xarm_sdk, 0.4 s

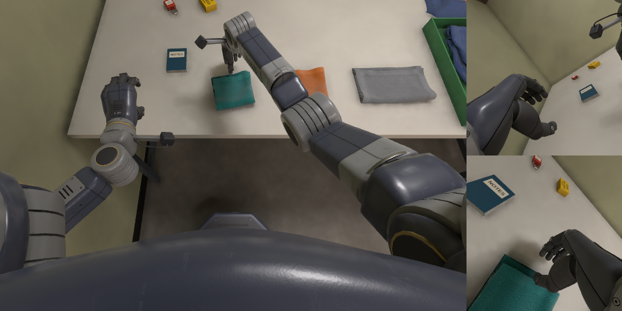R 673 14 50, -8 -1 -100, 98 18 -9, 33, tips 15 23 124, 21 71 126, 4 71 125, -13 72 121, -28 73 109. L 454 253 172, 63 11 -77, -75 -13 -64, 49, tips 14 -15 125, 21 -79 126, 4 -79 126, -13 -80 122, -28 -82 109. Base. Head 0 69. Camera 89 1 684, 36 0 -93, 0 -100 0
right.set_servo_cartesian([673.5, 14.3, 50.1, -175.1, 0.0, 100.3])
right.set_gripper_position(291)
right.move_thumb(14.7, 23.1, 124.4)
right.move_index(21.4, 70.8, 125.6)
right.move_middle(3.9, 71.0, 125.2)
right.move_ring(-12.6, 71.5, 121.4)
right.move_little(-27.6, 73.3, 109.3)
left.set_servo_cartesian([453.5, 253.2, 171.9, -139.9, 0.1, -80.4])
left.set_gripper_position(437)
left.move_thumb(14.5, -14.9, 124.5)
left.move_index(21.2, -79.1, 125.7)
left.move_middle(3.9, -79.3, 125.6)
left.move_ring(-12.8, -79.5, 121.9)
left.move_little(-27.9, -81.5, 109.5)
base.move(0.0, 0.0, 0.0)
head.move(-0.1, 68.7)

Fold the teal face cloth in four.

right.set_servo_cartesian([682.0, 15.5, 63.6, -177.9, -0.1, 100.3])
right.set_gripper_position(322)
right.move_thumb(14.7, 20.9, 124.3)
right.move_index(21.4, 73.0, 125.6)
right.move_middle(3.9, 73.3, 125.2)
right.move_ring(-12.6, 73.8, 121.4)
right.move_little(-27.6, 75.9, 109.4)
left.set_servo_cartesian([453.6, 253.2, 171.8, -139.9, 0.0, -80.4])
left.set_gripper_position(439)
left.move_thumb(14.6, -14.9, 124.5)
left.move_index(21.2, -78.5, 125.7)
left.move_middle(4.0, -79.1, 125.6)
left.move_little(-27.8, -81.4, 109.4)
base.move(0.1, 0.0, 0.0)
